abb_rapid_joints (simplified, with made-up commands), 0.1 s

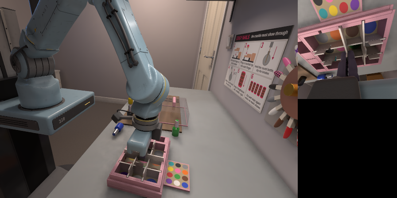R joints 17 46 -3 103 -6 37 -28, 548 -173 55, -1 0 -100, -6 -100 0, 2. Torso joints 495. Base. Camera 604 -494 342, -14 92 -36, 98 18 6
MoveAbsJ [17.4,45.7,-2.9,102.7,-5.9,37.3,-28.4], v10, fine, tool0;
g_MoveTo 2.3;
Set_torso [495.4];
Set_base [0.0,0.0,0.0];

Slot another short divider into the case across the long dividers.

MoveAbsJ [17.6,47.4,-2.6,102.8,-5.2,35.1,-28.0], v100, fine, tool0;
g_MoveTo 0.0;
Set_base [0.0,-0.1,0.0];
